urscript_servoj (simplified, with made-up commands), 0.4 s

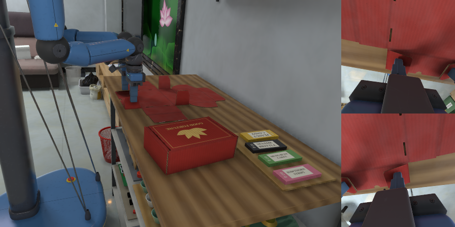R joints -25 -6 100 0 -94 23, 372 -83 33, 0 0 -100, 3 -100 0, 0. L joints -25 -6 100 0 -94 26, 367 81 33, 0 0 -100, 2 -100 0, 0. Torso joints 751. Base. Camera 129 -1119 431, 35 85 -39, 94 -35 7
right: servoj([-0.4286, -0.0988, 1.7436, -0.0018, -1.6440, 0.4018])
right: rq_move(255)
left: servoj([-0.4389, -0.1089, 1.7521, -0.0003, -1.6433, 0.4621])
left: rq_move(255)
set_torso([0.751])
set_base([0.000, 0.000, 0.0000])

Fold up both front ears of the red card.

right: servoj([-0.2344, -0.1536, 1.8898, -0.0060, -1.7355, 0.1367])
right: rq_move(251)
left: servoj([-0.2324, -0.1318, 1.8704, 0.0008, -1.7394, 0.2566])
